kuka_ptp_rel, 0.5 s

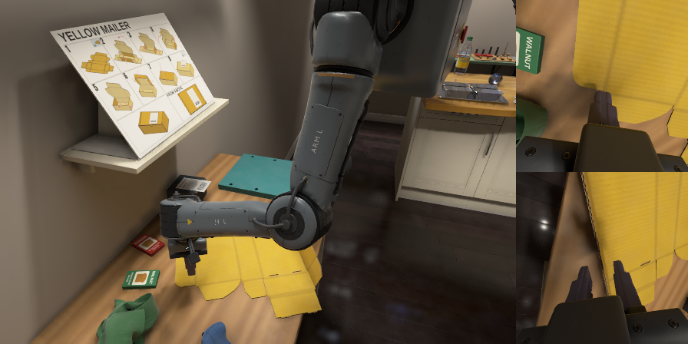R joints 40 22 -121 104 -4 -60 -7, 188 11 907, 27 27 -92, 66 64 38, 31. L joints -4 21 3 80 -57 -62 7, 369 351 881, 5 -3 -100, -72 -69 -1, 0. Torso joints 765. Base. Camera -139 789 1569, 47 -72 -51, -84 -55 0

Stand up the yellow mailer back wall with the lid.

R: PTP_REL {A1 -6.72, A2 2.42, A3 11.58, A4 2.72, A5 -3.49, A6 -3.27, A7 8.69}
R: GRIP(57.4)
L: PTP_REL {A1 8.86, A2 0.47, A3 -3.47, A4 -9.71, A5 3.71, A6 1.21, A7 -3.67}
